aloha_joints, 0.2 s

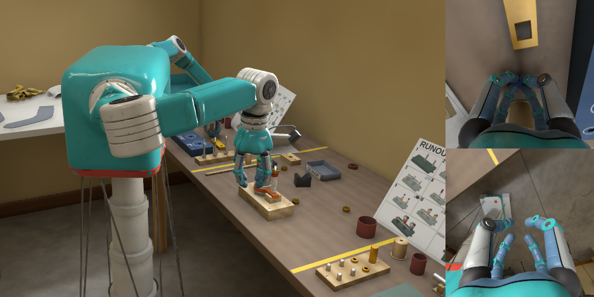R joints 60 95 -46 122 -75 93 3, 352 -389 321, 0 1 -100, -74 -67 -1, 28, tips 0 -21 123, 21 0 123, 0 21 123, -21 0 123. L joints 31 90 -82 66 -59 44 -152, 271 713 15, 1 0 -100, -55 -84 -1, 8, tips 0 10 122, 11 0 123, 0 -11 123, -11 0 122. Torso joints 539. Base. Camera 257 -1311 771, 3 93 -38, 100 -2 3
[0.537, 1.564, -1.434, 1.156, -1.037, 0.761, -2.659, 0.06, 0.000, 0.010, 0.122, 0.011, 0.000, 0.123, 0.000, -0.011, 0.123, -0.011, 0.000, 0.122, 1.053, 1.650, -0.806, 2.130, -1.306, 1.624, 0.048, 0.23, 0.000, -0.021, 0.123, 0.021, 0.000, 0.123, 0.000, 0.021, 0.123, -0.021, 0.000, 0.123, 0.539, 0.000, 0.000, 0.000]

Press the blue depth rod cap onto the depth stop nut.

[0.564, 1.651, -1.422, 1.239, -1.053, 0.798, -2.631, 0.00, 0.000, -0.011, 0.108, -0.019, 0.000, 0.100, 0.000, 0.019, 0.100, 0.017, 0.000, 0.101, 1.053, 1.650, -0.806, 2.131, -1.306, 1.623, 0.048, 0.23, 0.000, -0.021, 0.123, 0.021, 0.000, 0.123, 0.000, 0.021, 0.123, -0.021, 0.000, 0.124, 0.539, 0.000, 0.000, 0.000]
